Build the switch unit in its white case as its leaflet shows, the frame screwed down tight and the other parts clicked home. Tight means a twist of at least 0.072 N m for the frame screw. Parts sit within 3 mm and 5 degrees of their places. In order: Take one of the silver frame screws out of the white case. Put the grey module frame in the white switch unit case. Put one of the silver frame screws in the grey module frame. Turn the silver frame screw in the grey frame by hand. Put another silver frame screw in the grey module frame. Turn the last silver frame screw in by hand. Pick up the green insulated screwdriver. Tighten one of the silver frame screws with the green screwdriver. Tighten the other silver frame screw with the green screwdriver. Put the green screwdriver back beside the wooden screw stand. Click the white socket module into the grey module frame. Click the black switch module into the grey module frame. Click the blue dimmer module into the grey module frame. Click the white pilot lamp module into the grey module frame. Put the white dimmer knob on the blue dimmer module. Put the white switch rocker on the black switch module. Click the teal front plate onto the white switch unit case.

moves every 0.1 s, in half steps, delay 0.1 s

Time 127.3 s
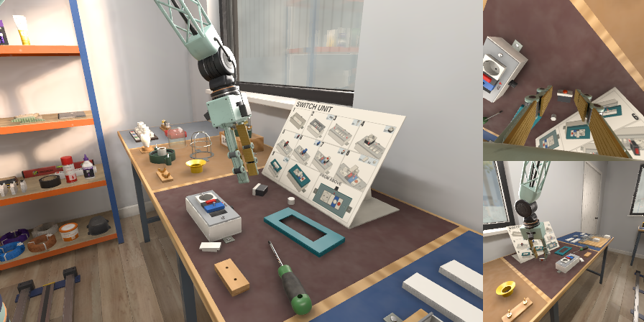C520 R501582453525596486543502590062e418411420

hold
R500502500
hold
hold
hold
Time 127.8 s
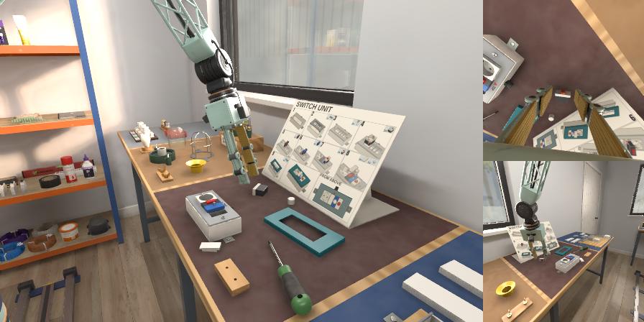C520 R501583454528595487542500591062e417411421

R503504499
R504510497
R508522497
R511530496
R511532496
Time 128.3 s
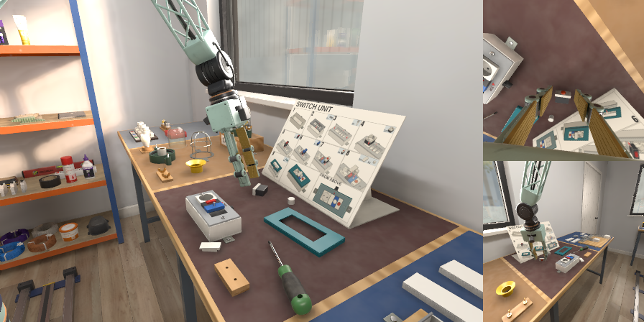C520 R502585453528595487542500591062e419412421

R506524496
R503514499
R503508499
hold
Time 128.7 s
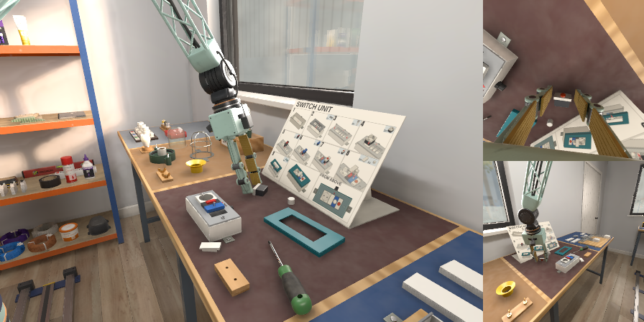C520 R504591453528595487542500591062e423415423

hold
R498500499500500500463
hold
hold
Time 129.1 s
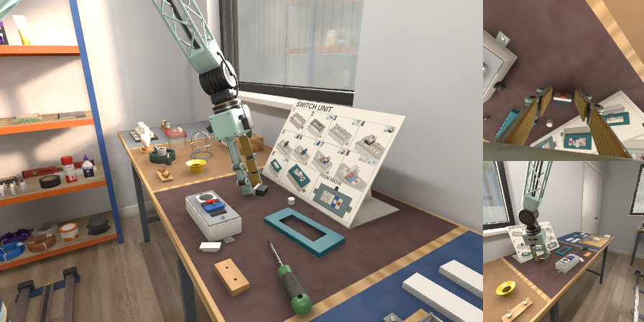C520 R504591452528595487542500591061e423416423

hold
hold
hold
hold
